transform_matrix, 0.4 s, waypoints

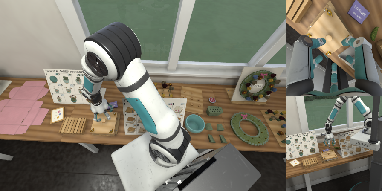R 468 175 187, 1 -1 -100, -62 -78 0, 77, tips 0 -49 146, 43 -14 146, 27 37 146, -26 37 146, -43 -14 146. Base. Camera 4 151 942, 49 -30 -82, -52 -86 0
matrix: 0.781 -0.625 0.006 0.468 -0.624 -0.781 -0.006 0.175 0.009 0.000 -1.000 0.187; gripper: 0.077; thumb: 0.000 -0.049 0.146; index: 0.043 -0.014 0.146; middle: 0.027 0.037 0.146; ring: -0.026 0.037 0.146; little: -0.043 -0.014 0.146
base: 0.000 0.000 0.000

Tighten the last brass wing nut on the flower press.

matrix: 0.781 -0.624 0.002 0.456 -0.624 -0.781 -0.004 0.212 0.004 0.002 -1.000 0.232; gripper: 0.081; thumb: 0.000 -0.048 0.146; index: 0.045 -0.014 0.146; middle: 0.028 0.038 0.146; ring: -0.028 0.039 0.146; little: -0.045 -0.015 0.146
